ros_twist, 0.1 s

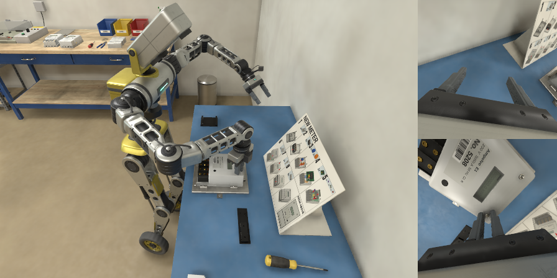R 501 -170 978, 0 0 -100, 41 91 0, 15. L 533 304 1062, 69 -32 -65, -42 -91 0, 90. Base. Camera 589 -891 1737, -22 74 -64, 96 29 0

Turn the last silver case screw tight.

right_twist: {linear: {x: -0.001, y: 0.001, z: 0.004}, angular: {x: 0.00, y: 0.00, z: 1.99}}
right_gripper: {position: 0.015}
left_twist: {linear: {x: 0.000, y: 0.000, z: 0.000}, angular: {x: 0.00, y: 0.00, z: 0.00}}
left_gripper: {position: 0.090}
cmd_vel: {linear: {x: 0.000, y: 0.000}, angular: {z: 0.00}}
